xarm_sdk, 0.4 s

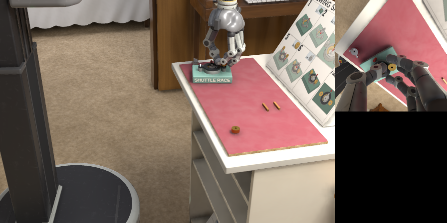R 600 -5 79, 0 0 -100, 82 -58 0, 27, tips 0 -24 176, 30 -4 167, 0 26 178, -30 -4 167. Base. Camera 386 -1414 717, 2 86 -51, 100 -2 -1
arm.set_servo_cartesian([600.3, -4.7, 78.9, -179.9, 0.0, 54.8])
arm.set_gripper_position(148)
arm.move_thumb(0.0, -24.0, 175.8)
arm.move_index(30.3, -3.6, 167.3)
arm.move_middle(0.0, 25.8, 178.3)
arm.move_ring(-30.3, -3.9, 167.3)
base.move(0.0, 0.0, 0.0)

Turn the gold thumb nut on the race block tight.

arm.set_servo_cartesian([600.2, -5.0, 78.9, -179.8, 0.0, 54.7])
arm.set_gripper_position(18)
arm.move_thumb(0.0, -10.3, 172.8)
arm.move_middle(0.0, 12.0, 173.7)
arm.move_ring(-30.3, -3.5, 167.6)
base.move(0.2, 0.0, 0.0)
